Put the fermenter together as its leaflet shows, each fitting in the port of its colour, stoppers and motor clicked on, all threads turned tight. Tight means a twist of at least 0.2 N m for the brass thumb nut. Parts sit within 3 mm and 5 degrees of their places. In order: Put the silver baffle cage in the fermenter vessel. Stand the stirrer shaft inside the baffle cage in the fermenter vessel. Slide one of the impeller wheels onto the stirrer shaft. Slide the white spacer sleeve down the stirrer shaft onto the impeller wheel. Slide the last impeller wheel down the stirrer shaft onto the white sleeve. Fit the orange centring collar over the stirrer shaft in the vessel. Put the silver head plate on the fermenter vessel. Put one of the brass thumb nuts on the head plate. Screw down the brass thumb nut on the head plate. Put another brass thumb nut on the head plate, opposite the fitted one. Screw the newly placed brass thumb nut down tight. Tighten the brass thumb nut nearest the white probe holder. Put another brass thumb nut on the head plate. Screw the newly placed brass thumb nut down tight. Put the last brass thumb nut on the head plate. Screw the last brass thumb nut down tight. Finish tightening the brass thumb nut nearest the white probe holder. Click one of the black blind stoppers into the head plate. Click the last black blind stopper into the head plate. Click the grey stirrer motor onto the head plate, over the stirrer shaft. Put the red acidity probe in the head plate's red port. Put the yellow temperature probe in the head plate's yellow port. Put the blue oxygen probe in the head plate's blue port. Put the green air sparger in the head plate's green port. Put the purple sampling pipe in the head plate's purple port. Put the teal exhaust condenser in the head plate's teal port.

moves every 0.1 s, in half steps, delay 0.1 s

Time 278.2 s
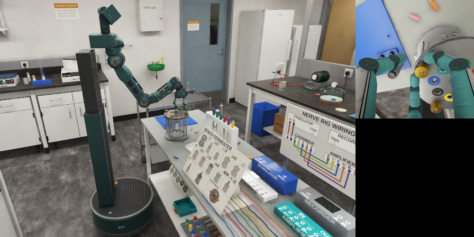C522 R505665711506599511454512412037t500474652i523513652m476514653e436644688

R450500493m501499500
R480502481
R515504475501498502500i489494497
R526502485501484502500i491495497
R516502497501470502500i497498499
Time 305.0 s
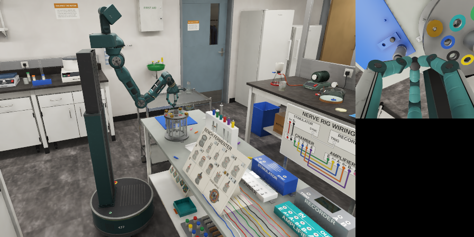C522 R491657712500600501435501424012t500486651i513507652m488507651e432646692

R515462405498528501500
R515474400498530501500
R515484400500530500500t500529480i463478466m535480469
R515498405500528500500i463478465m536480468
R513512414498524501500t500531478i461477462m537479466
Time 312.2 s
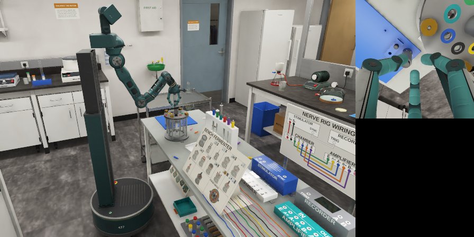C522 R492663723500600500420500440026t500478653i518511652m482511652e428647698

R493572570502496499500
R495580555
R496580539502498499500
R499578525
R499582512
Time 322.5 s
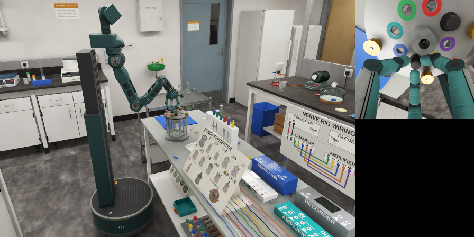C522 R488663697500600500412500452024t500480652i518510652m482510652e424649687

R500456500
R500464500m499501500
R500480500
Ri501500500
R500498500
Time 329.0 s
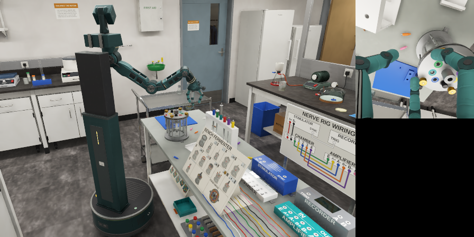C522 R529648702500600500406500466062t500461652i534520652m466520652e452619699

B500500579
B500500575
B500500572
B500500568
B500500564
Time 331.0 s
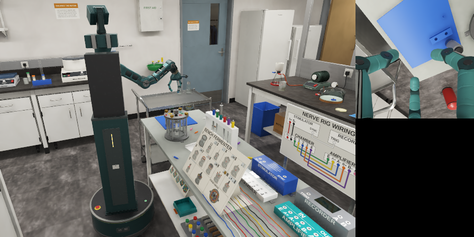C522 R494649773500600500441500420062t500461652i534520652m466520652e433619727

B445498540
B439497546
B434497548
B432497549
B431497550
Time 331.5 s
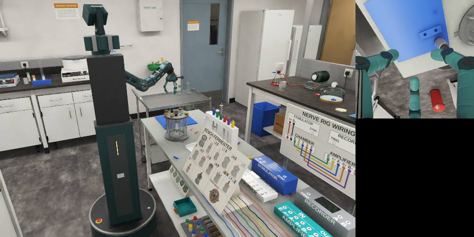C522 R485648759500600500455500411062t500461652i534520652m466520652e433619704

R500500500 B430497551
B432497549
B436497547
B441497544
B447498538
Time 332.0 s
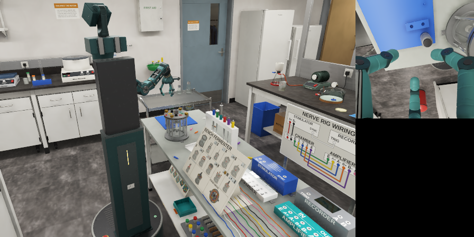C522 R479648743500600500472500404062t500461652i534520652m466520652e436619680

B455498532
B463499527
R499502503 B472499520
B482499512
R500502504 B492499506
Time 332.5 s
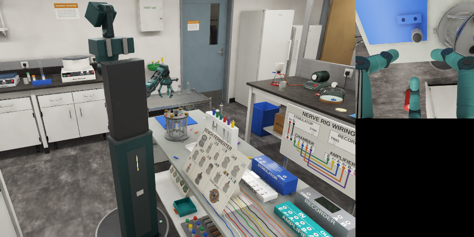C522 R477648734500600500481500402062t500461652i534520652m466520652e440619668

hold
hold
hold
hold
hold
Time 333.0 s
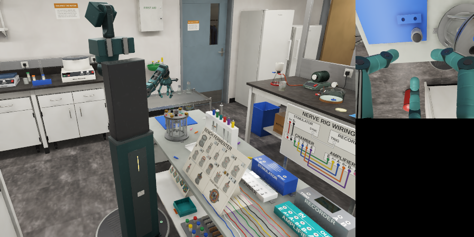C522 R477649735500600500481500402062t500461652i534520652m466520652e440619668

R501498497
hold
hold
hold
hold
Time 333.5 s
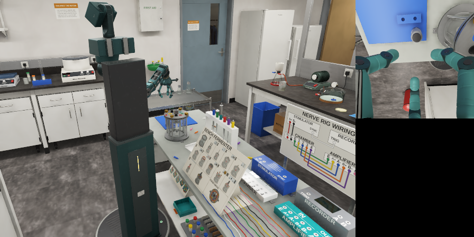C522 R477648735500600500481500402062t500461652i534520652m466520652e440619668

R501514497 B500500500
R501534497500502500500
R501560497
R501578497500502500500
R503588496500504500500
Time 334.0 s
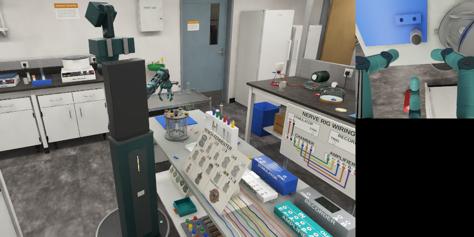C522 R477660734500600500480500402062t500461652i534520652m466520652e439623665

R502592495
R502588495
R500578496502502499500
R501558497
R500538500
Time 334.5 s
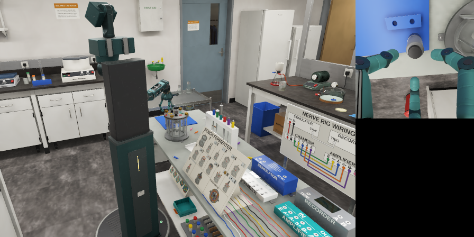C522 R477681733500600500477500403062t500461652i534520652m466520652e437628661

R501516502
R500506500
hold
hold
R500512500
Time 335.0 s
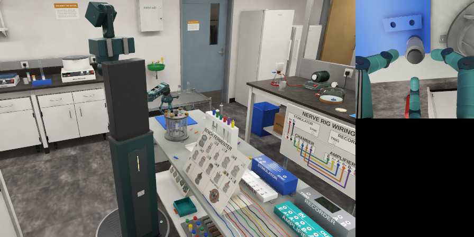C522 R477683734500600500477500403062t500461652i534520652m466520652e437628661

R500530500
R500544500500502500500
R500546500
R500538500
R500526500
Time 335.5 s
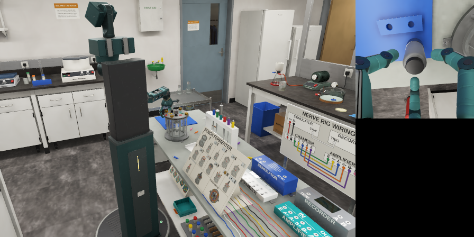C522 R478693733500600500477500403062t500461652i534520652m466520652e437627662

R497512499
hold
R499500498
hold
hold
hold
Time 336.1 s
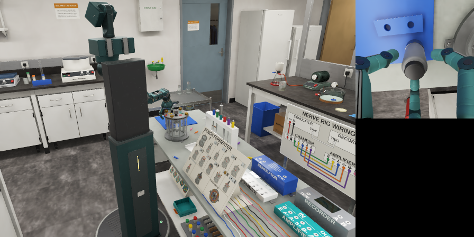C522 R477695733500600500477500403062t500461652i534520652m466520652e437627662

R500500500t500504500i496498500m504498500
hold
Rt500504500
Rt500504500i496498500m504498500
Rt500504500i496498500m504498500
Rt500504500i496498500
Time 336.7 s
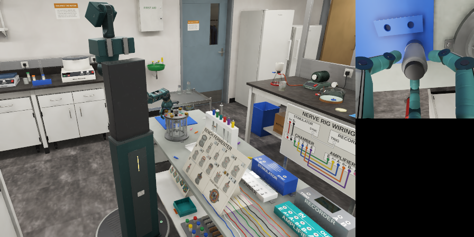C522 R477695733500600500477500403050t500467652i529517652m471517652e437627662

Rt500504500i496498500m504498500
Rt500504500i496498500m504498500
Rt500504500i496498500
Rt500499500i496498500m504498500
Rt500506498i493496497m507496497
Rt500520492i477486488m524486488
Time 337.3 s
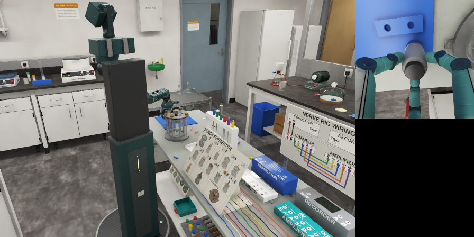C522 R477695733500600500477500403038t500472652i523513652m477513652e437627662

Rt500532483i464479474m536479474
Rt500535480i461477470m539477470
R500488500
R500470500t500533481
R509444500i462478471
R522420496
R533404491
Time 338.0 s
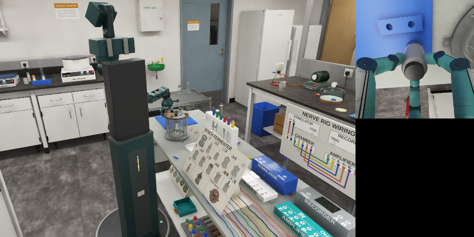C522 R479688733500600500477500403036t500473651i522513651m477513651e438627661

R540396486
R542396480498500501500
R542396476
R540400468
R538402458
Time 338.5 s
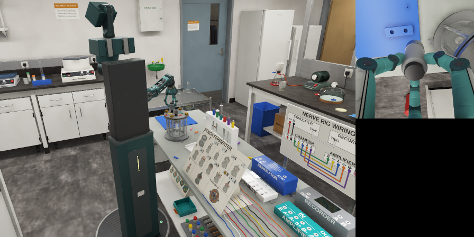C522 R489661728500600500477500403036t500473651i522513651m477513651e446621662

R534406446
R532414432
R524428420
R517442410
R507458406
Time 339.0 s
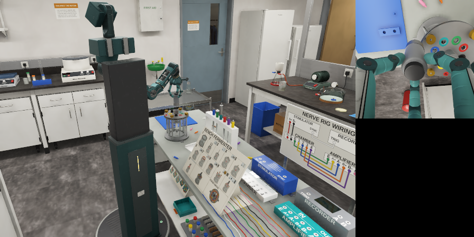C522 R497640712500600500477500403036t500473651i522513651m477513651e453620656

R499474405
R492494418
R488508433
R488518457498498501500
R493522481
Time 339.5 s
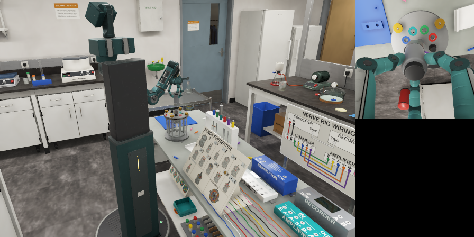C522 R496637690500600500477500403036t500473651i522513651m477513651e454627646

R497518495
hold
hold
hold
R499504498
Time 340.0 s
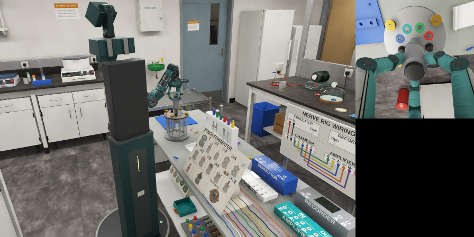C522 R496640689500600500477500403036t500473651i522513651m477513651e453628645

R499514498502500499500
R499518498
R499516498
R500516500
R500518500
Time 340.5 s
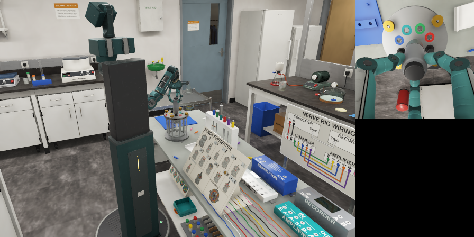C522 R496645689500600500477500403036t500473651i522513651m477513651e451631643

R497518499
R497520499
R498526501
R500530500i462478472m538477471
hold
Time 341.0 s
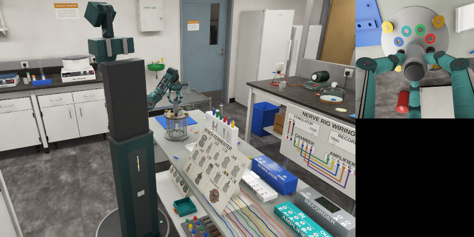C522 R496646689501600502477502403036t500473651i522513651m477513650e450632643

R499528503497500504500
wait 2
R499520503
R499510503
R499502503
R498494501
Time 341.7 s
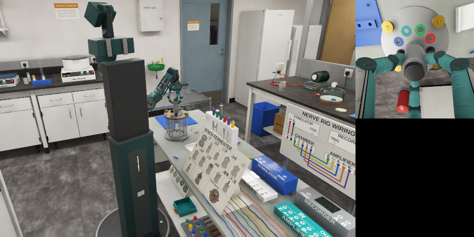C522 R496646689500600501477501403036t500473651i522513651m477513651e450631643

R498490501
R498488501
hold
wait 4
R497496499
hold
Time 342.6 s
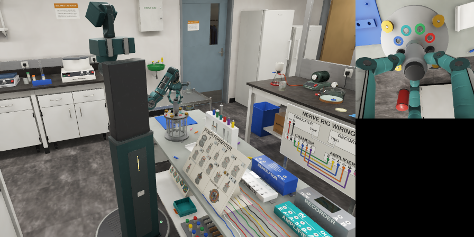C522 R496646689500600500477500403036t500473651i523513651m477513651e450631643

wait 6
R497498499t500524489i471483482m530483482
R498494501t500507497i491495496m510494496
R498490501t500499500i500500501m500500501
Rt500499500i501500500m499500500
Rt500499500i501500500m499501500
